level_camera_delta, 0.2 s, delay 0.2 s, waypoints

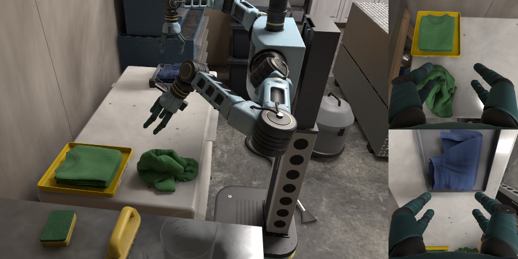R -103 580 1463, -1 100 -9, 99 0 -13, 78, tips 19 -47 131, 19 47 131, -19 46 131, -19 -47 131. L -125 580 855, -58 81 8, 12 -1 99, 72, tips 18 45 131, 19 -44 131, -19 -44 131, -19 44 131. Base. Camera 764, 1 59 81, 100 -1 0

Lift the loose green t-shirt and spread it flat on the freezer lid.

R515493453469500504502t500500500i500501500m500501500r500499500 L524519470493512482502t500501500i500499500m500499500r500501500 B500500500
